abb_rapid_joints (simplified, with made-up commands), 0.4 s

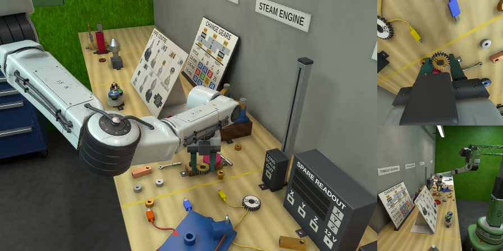R joints 67 71 -100 95 -110 82 -41, 764 -121 70, 0 0 -100, -95 32 0, 45. Torso joints 528. Base. Camera 477 -788 683, 29 79 -54, 94 -34 0
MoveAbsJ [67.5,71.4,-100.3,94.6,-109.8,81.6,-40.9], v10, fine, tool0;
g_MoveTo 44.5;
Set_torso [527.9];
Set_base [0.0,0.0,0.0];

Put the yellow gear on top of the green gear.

MoveAbsJ [60.4,71.4,-98.1,104.7,-110.1,87.2,-26.9], v300, fine, tool0;
g_MoveTo 34.3;
